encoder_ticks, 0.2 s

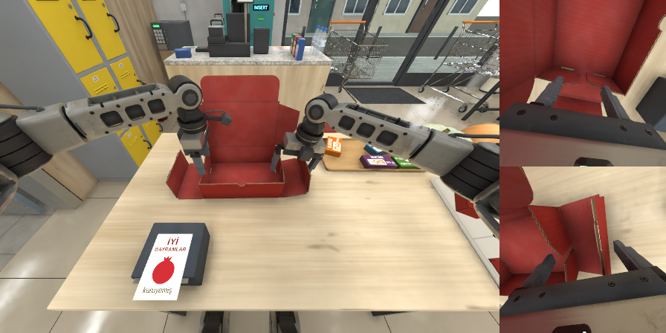R joints 73 35 -76 86 83 -85 48, 498 -135 50, 0 18 -98, 2 -98 -18, 110. L joints 83 32 -84 87 84 -91 -35, 497 141 86, 1 -1 -100, -100 -1 -1, 71. Torso joints 364. Base. Head 0 45. Camera 120 -1 439, 71 0 -71, 0 -100 0
2878,2444,1179,3024,2987,1083,2590,110,2993,2415,1088,3036,3002,1013,1648,71,364,0,0,2048,2047,2561

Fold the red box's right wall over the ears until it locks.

2856,2450,1183,3017,2985,1110,2579,110,2983,2415,1081,3034,2997,1020,1647,73,363,0,0,2048,2047,2561
